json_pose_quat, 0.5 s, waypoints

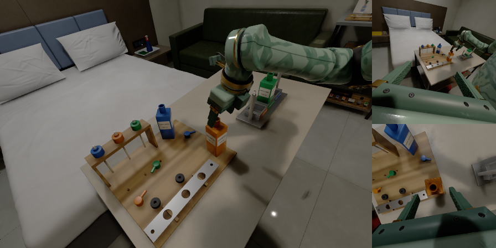R 240 -488 184, 16 -24 -96, -83 -56 0, 74. L 395 108 425, 14 -93 -35, -99 -13 -6, 110. Base. Camera 350 -117 509, -1 -74 -67, -99 12 -12
{"right": {"position": [0.240, -0.488, 0.184], "rotation": [0.069, 0.873, -0.465, 0.129], "gripper": 0.074}, "left": {"position": [0.395, 0.108, 0.425], "rotation": [0.358, 0.607, -0.553, 0.444], "gripper": 0.110}, "base": [0.000, 0.000, 0.000]}

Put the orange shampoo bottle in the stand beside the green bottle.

{"right": {"position": [0.254, -0.508, 0.102], "rotation": [0.068, 0.861, -0.489, 0.122]}}
